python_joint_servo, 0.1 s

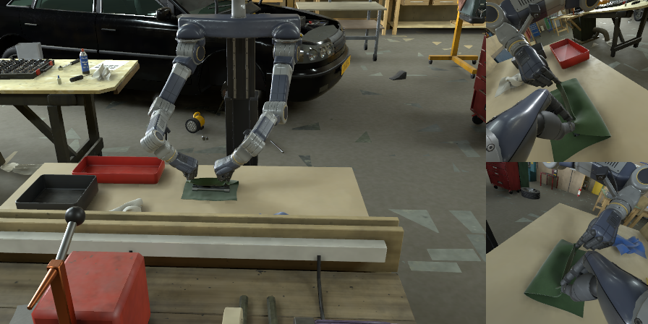R joints 25 50 -44 42 72 -99 -77, 491 -172 886, -36 1 -93, 3 100 0, 0, tips 11 40 125, 17 48 125, 6 45 62, -10 43 56, -22 41 51. L joints -12 52 -6 31 46 -92 -71, 499 -30 885, -37 0 -93, 3 100 -1, 0, tips 15 -38 125, 17 -52 126, 6 -45 63, -10 -43 56, -22 -42 51. Torso joints 673. Base. Camera 2168 138 1744, -90 -5 -43, -5 100 -1
right.servo_j([0.433, 0.875, -0.776, 0.738, 1.253, -1.724, -1.337])
right.gripper.move(0.000)
right.move_thumb(0.011, 0.040, 0.125)
right.move_index(0.017, 0.048, 0.125)
right.move_middle(0.006, 0.045, 0.062)
right.move_ring(-0.010, 0.043, 0.056)
right.move_little(-0.022, 0.041, 0.051)
left.servo_j([-0.218, 0.907, -0.100, 0.535, 0.798, -1.610, -1.240])
left.gripper.move(0.000)
left.move_thumb(0.015, -0.038, 0.125)
left.move_index(0.017, -0.052, 0.126)
left.move_middle(0.006, -0.045, 0.063)
left.move_ring(-0.010, -0.043, 0.056)
left.move_little(-0.022, -0.042, 0.051)
torso.move(0.673)
base.move(0.000, 0.000, 0.000)

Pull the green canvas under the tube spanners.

right.servo_j([0.360, 0.938, -0.763, 0.562, 1.275, -1.719, -1.387])
right.move_thumb(0.018, 0.072, 0.110)
right.move_index(0.023, 0.021, 0.109)
right.move_middle(0.006, 0.045, 0.063)
right.move_little(-0.021, 0.041, 0.052)
left.servo_j([-0.227, 1.025, -0.094, 0.284, 0.806, -1.560, -1.306])
left.move_thumb(0.019, -0.072, 0.110)
left.move_index(0.023, -0.022, 0.110)
left.move_little(-0.021, -0.041, 0.051)
